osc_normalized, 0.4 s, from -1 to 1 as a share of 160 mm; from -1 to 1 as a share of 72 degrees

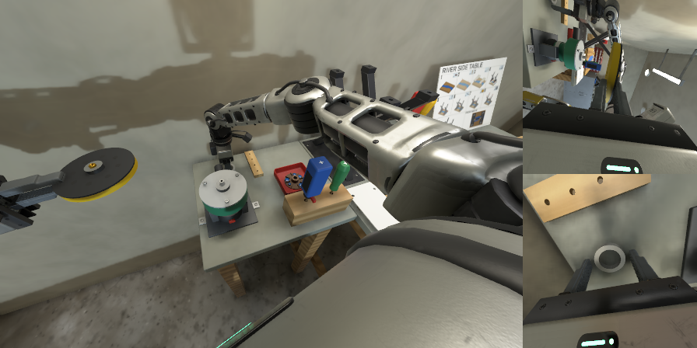R 579 -162 21, 0 0 -100, -97 26 0, 68. L 452 170 260, -8 -100 0, 0 0 100, 13. Base. Head -30 48. Camera 108 -39 497, 58 -33 -74, -50 -87 0

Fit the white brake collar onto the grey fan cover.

[0.001, 0.000, -0.036, 0.000, 0.000, 0.000, -0.23, 0.000, 0.000, 0.000, 0.000, 0.000, 0.000, 1.00, 0.000, 0.000, 0.000, 0.000, 0.000]
